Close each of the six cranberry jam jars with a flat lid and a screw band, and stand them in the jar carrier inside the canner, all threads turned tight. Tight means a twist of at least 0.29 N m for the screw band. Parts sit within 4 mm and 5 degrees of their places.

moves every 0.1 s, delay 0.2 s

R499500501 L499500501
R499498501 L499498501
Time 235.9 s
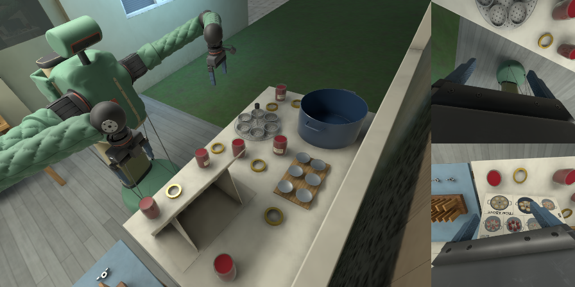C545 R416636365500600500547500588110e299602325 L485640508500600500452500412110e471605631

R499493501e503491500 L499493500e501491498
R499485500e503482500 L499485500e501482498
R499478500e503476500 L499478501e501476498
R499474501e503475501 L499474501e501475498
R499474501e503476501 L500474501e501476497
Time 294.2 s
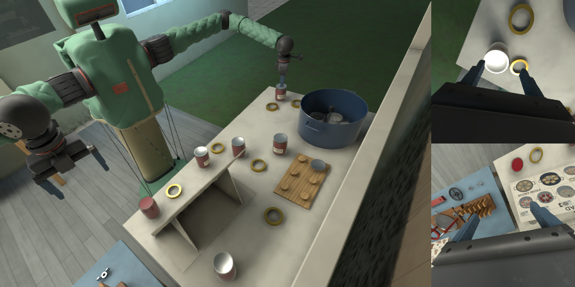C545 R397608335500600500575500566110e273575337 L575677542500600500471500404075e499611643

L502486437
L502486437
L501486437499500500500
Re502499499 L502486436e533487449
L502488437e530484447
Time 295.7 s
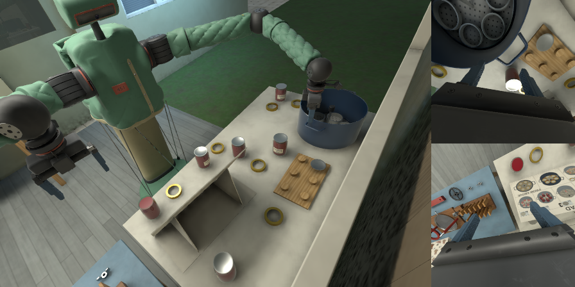C545 R397608334500600500575500566110e273575337 L583666442499600500471500404075e543597564

L502514445
L502524454
L502538466
L501547476e496519467
L501549485e497518474
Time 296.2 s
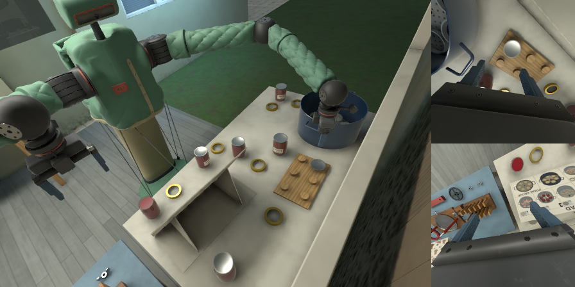C545 R397608334500600500575500566110e273575337 L585671414499600500471500404075e545599532

L501540492
L500529497
L500517500
L500508501
hold
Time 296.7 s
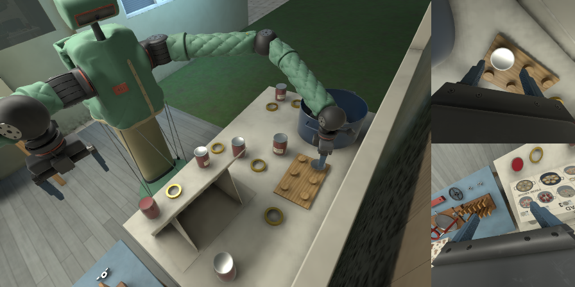C545 R397608334500600500575500566110e272575337 L586693405500600500471500404075e544608521

hold
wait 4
L500500502
L500500503
hold
hold
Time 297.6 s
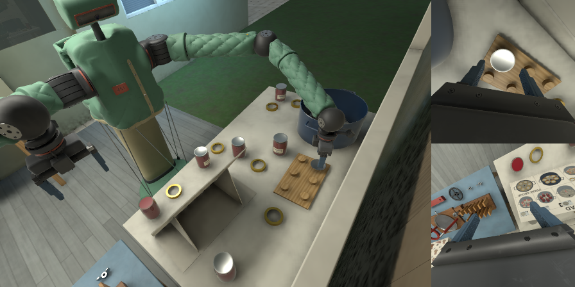C545 R397608334500600500575500566110e272575337 L586695406500600500471500404075e544609521

hold
L500506501
L499511501
L499518501
L500521501
L500519501
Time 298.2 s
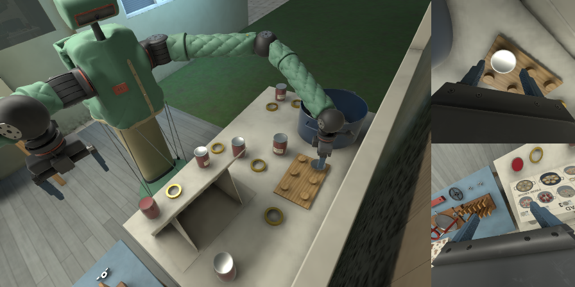C545 R397608334500600500575500566110e272575337 L586697406500600500471500404075e544610521

L499512501
L499506501
hold
hold
L499500501500500500484
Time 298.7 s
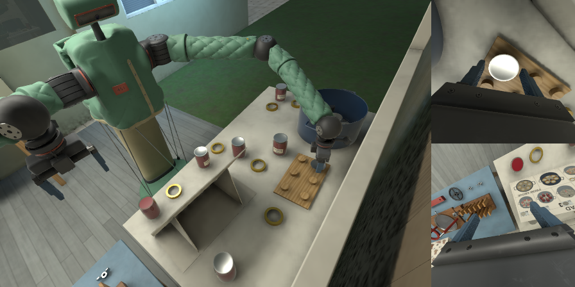C545 R397608334500600500575500566110e272575337 L586705406500600500471500404075e544614520

hold
hold
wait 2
L500500500500500500496
hold
L499500501
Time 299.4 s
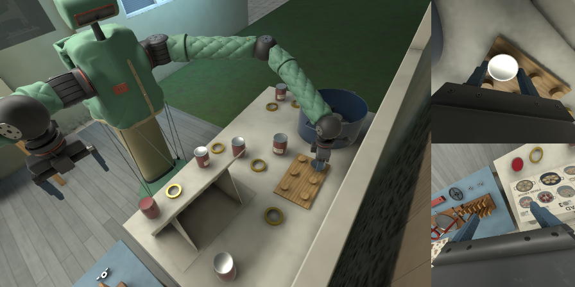C545 R397608334500600500575500566110e272575337 L586705406500600500471500404063e544614520

Le499495497
hold
hold
hold
hold
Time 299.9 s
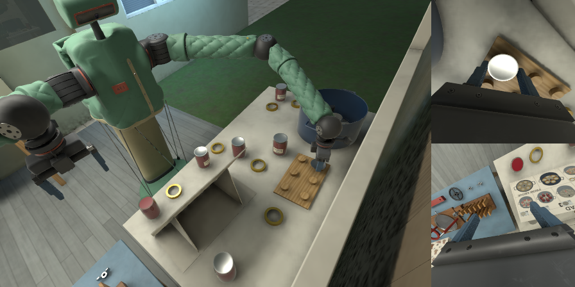C545 R397608334500600500575500566110e272574337 L586704406500600500471500404062e544613519

L500500500
hold
L499500500
hold
hold
hold
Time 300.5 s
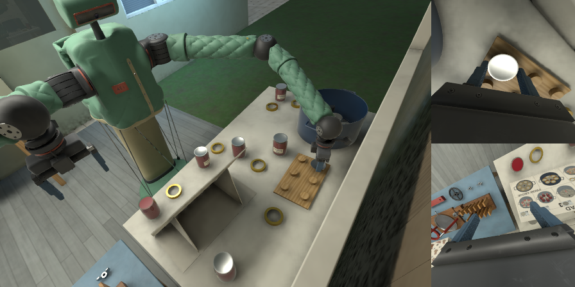C545 R397608334500600500575500566110e272575337 L586705406500600500471500404062e544613519

R496501497 L499493501
R491501492 L496484502
R483500484 L487474504
R477500477 L474470507
R476500476 L459469510e504480519
R478500479e489504505 L446470512
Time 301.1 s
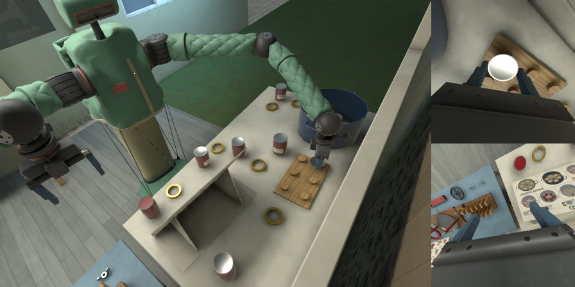C545 R393608330500600500575500566110e269576338 L583699406500600500471500404062e544611522

R485500485e494501503 L441471511
R491500491e498499501 L439471510
R496501497e500499500 L439472509
R498500500 L439471507
L440471505
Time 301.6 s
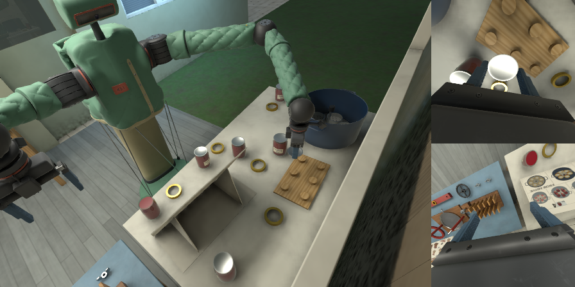C545 R384608320500600500575500566110e262580340 L556682411501600500471500404062e545601534

L439471503
L438470501e498484490
L438470499e497482484
L439470497e496481480
L438472495
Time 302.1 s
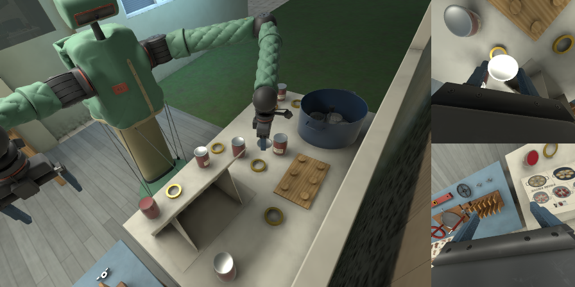C545 R384608320500600500575500566110e262579341 L524666412501600500471500404062e545593534

R500500501 L439483493
L438497491
L437507488e491497456
L436512486e488496451
L436513484e486498449
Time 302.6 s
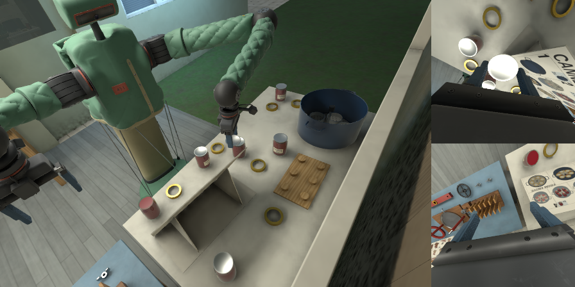C545 R384608320500600500575500566110e262580340 L495655408500600500471500404062e543587521

L436514482e482502444
L439513479e479505443
L438514478e476506442
L440514476e472506442
L440513473e467504441
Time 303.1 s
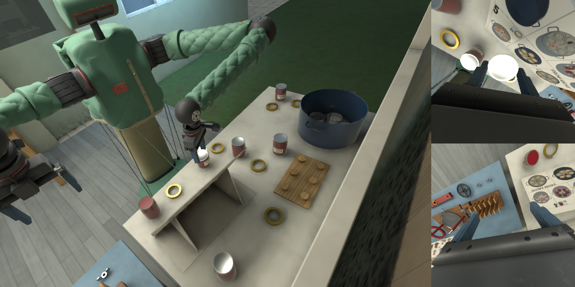C545 R384608319500600500575500566110e262579340 L458662396500600500471500404062e535587493

L441513471
L442513470
L445512469e460507448
L449512469
L456510472
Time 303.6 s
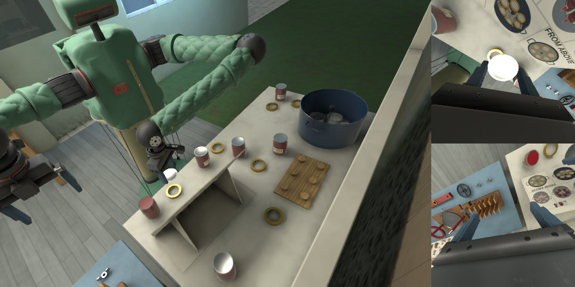C545 R384609319500600500575500566110e262580340 L429669382500600501471501404062e519591461

L464509477
L477506485
L486504491
L494502496
hold
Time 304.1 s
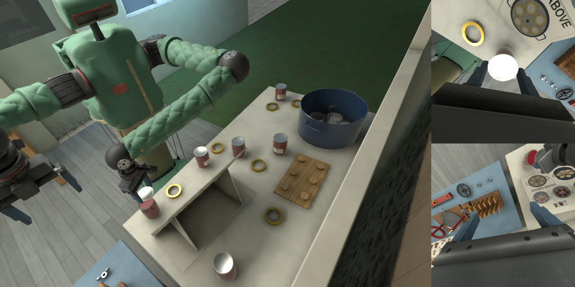C545 R384609319500600500575500566110e262579340 L405674365500600500471500404062e502596442

hold
hold
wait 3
R501500503 L501500502
hold
hold
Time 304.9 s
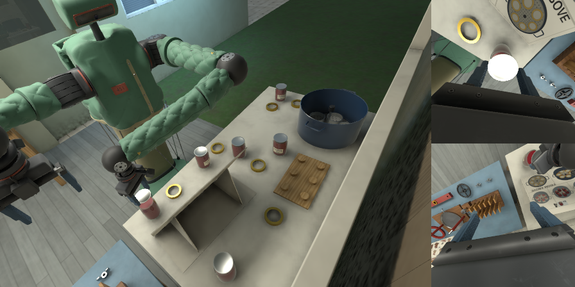C545 R384608320500600500575500566110e262579340 L404675364500600500471500404062e501596441

R500500502
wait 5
L497508503e495499496
L494516505e494503495
L493522505e495510495
L494523504
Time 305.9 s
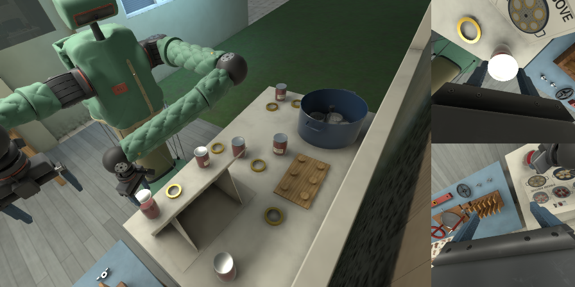C545 R384608320500600500575500566110e262579340 L403677365500600500471500404062e501596440

L496521503
L499516503
L500508501
L500503501500500500513
hold
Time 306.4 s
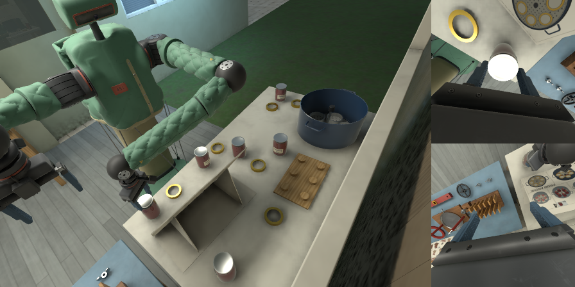C545 R384609320500600500575500566110e262579340 L401686366500600500471500404062e499602439

hold
hold
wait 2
L501494502
L501487503500501500511
L504482507500503500500
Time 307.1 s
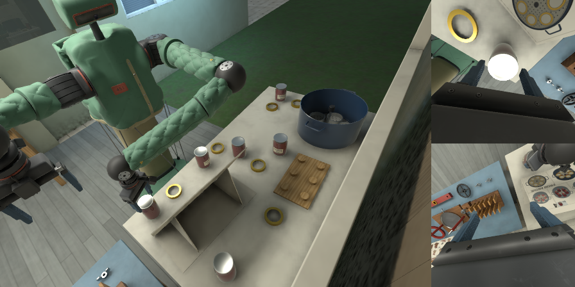C545 R384609320500600500575500566110e262579340 L401687366500600500471500404075e499603438

L510481512500506499500
L519488522499511500500e518487517
L527498533500515500500
L532506538500519500500
L532512538500521500500
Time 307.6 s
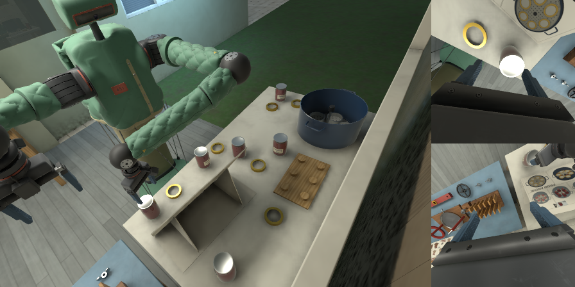C545 R384609320500600500575500566110e263579340 L407679372500600500459500409086e504597444

L526523532500520500500e524507526
L519534524501518500500e514512516
L512537515501514500500
L507534509500510500500
L503523505500506500500
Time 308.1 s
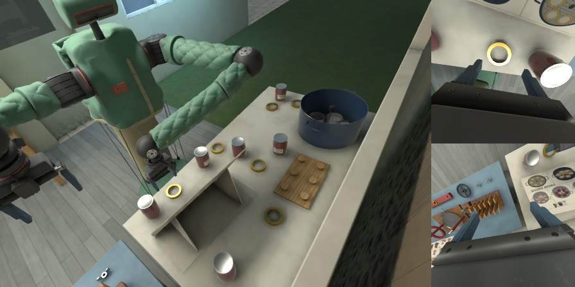C545 R384609320500600500575500566110e262579340 L420691389500600500430500429086e517600458

L501516503500503500500
L500507501
hold
hold
hold
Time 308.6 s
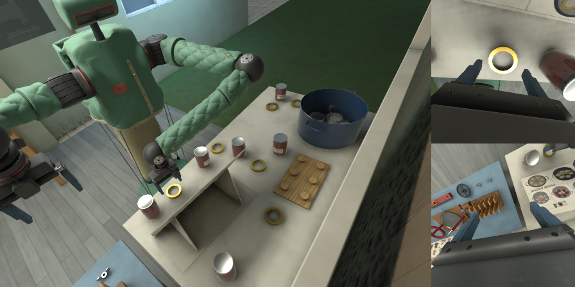C545 R384608320500600500575500566110e262579340 L421700390500600500425500434086e518607460

hold
L501506501
L501513501
L500521501
L500524501e496510496
L501520501
L500514502
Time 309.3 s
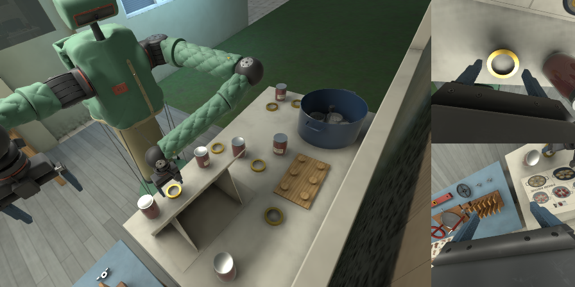C545 R384608320500600500575500566110e262579340 L421705390500600500425500434086e518611459

hold
L500502501
hold
L500501501500500499474
hold
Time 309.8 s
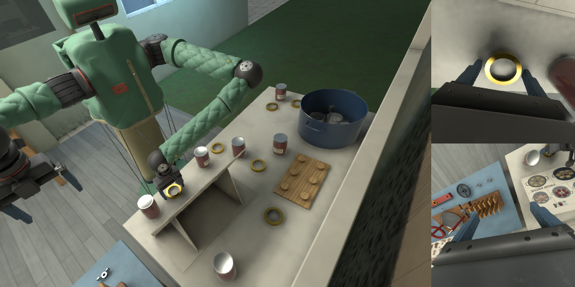C545 R384608320500600500575500566110e262579340 L421711390500600500425500434086e517614459

L500500501
hold
hold
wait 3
L500494501
L500486501500498500500
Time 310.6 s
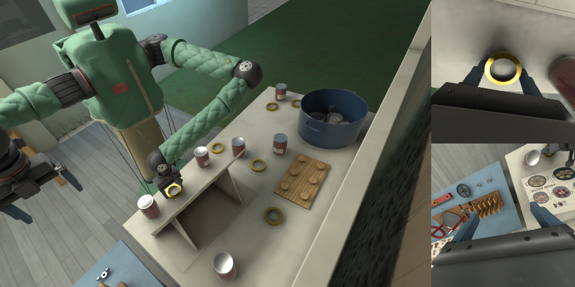C545 R384608320500600500575500566110e262579340 L421711390501600500425501434071e517613458

L498474499500492500500
Re503498499 L495463496500485500500e500479499
Re503498499 L492453492500477500500e497474495
Re503498499 L488448487500471500500e493473492
L484455484500470500500e488478487
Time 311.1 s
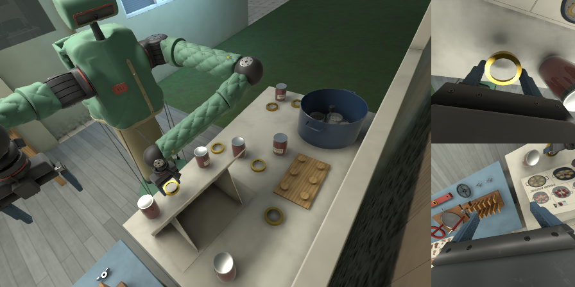C545 R384609320500600500575500566110e262579340 L420701389501600500433501426071e517608458

L482467480500472500500e483484482
L476479473499472500500e476491475
L471488468499474500500e473496472
L472494469500478500500e471499472
L478495474499485500500e477499479
